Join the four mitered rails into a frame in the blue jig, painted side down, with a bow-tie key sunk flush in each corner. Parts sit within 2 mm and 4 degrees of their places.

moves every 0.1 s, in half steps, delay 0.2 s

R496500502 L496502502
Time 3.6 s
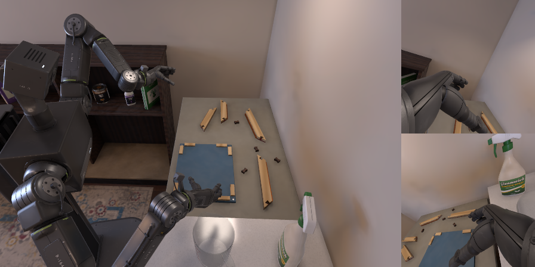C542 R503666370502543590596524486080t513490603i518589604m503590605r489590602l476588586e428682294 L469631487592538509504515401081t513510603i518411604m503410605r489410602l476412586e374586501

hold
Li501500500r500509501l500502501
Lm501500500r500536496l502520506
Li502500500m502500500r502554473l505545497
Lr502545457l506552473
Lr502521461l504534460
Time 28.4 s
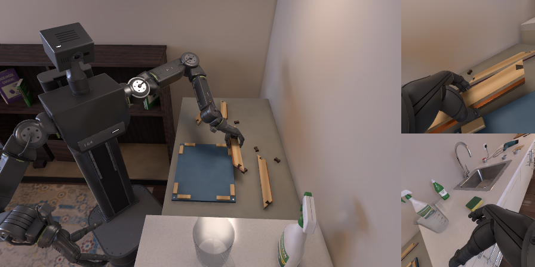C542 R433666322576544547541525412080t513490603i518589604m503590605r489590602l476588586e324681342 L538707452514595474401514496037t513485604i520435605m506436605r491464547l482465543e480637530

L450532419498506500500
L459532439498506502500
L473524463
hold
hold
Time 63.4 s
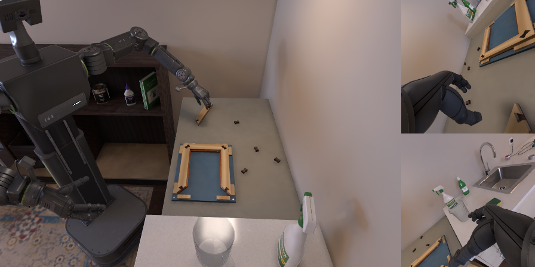C542 R429638341563544564560525424080t513490603i518589604m503590605r489590602l476588586e322654335 L503695524527596509430513570051t512492605i520429605m505429605r491466556l482467550e417617558

Re504496498 L499546554502474500500e543472479
L497542536502478500500e541480479
Re502494498 L499538530502480500500e532492481
L499538532502480498500
L497546534502478496500
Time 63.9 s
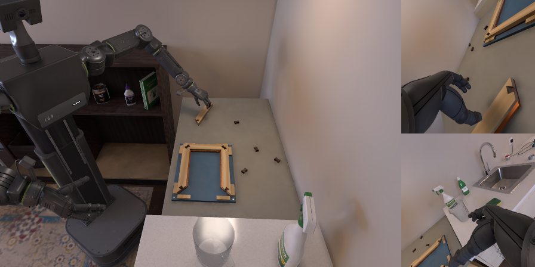C542 R429638341563544564560525424080t513490603i518589604m503590605r489590602l476588586e322653335 L502706537523596515416512553051t512492605i520429605m505429605r491466556l482467550e423613555

L497546530502478494500
L496536520
L498520512502492498500
hold
hold
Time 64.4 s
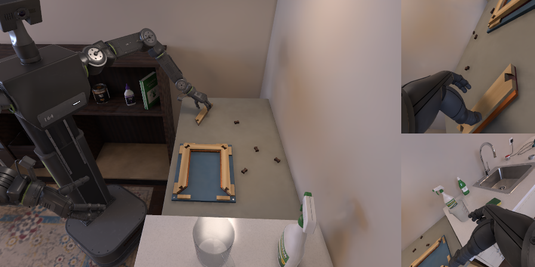C542 R429638341563544564560525424080t513490603i518589604m503590605r489590602l476588586e321653335 L502714543523595519410514541051t512492605i520429605m505429605r491466556l482467550e428616552

L498500502
hold
L494508506
L492518514502502498500
L490524516
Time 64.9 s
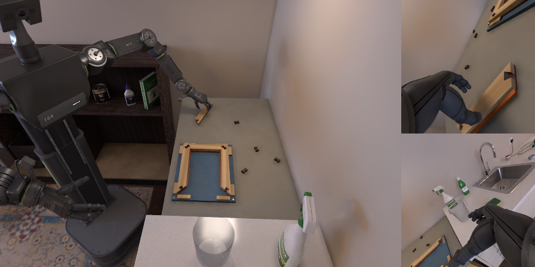C542 R429638341563544564560525424080t513490603i518589604m503590605r489590602l476588586e321653335 L502714543523595519409514540051t512492605i520429605m505429605r491466556l482467550e428616552

L494524512
L496528504
L498538502
L498538502
L498528502
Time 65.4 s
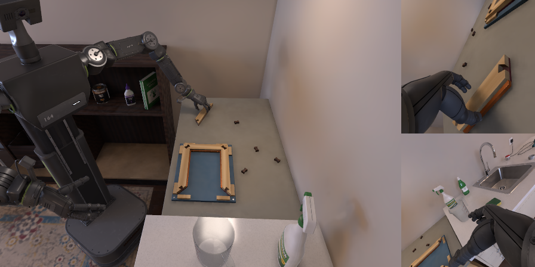C542 R429638341563544564560525424080t513490603i518589604m503590605r489590602l476588586e321653335 L501719545524595520410514541051t512492605i520429605m505429605r491466556l482467550e430619551

L498516502
hold
hold
Lt500499500i500502500m500501500
Lt500494500i500507500m500507500
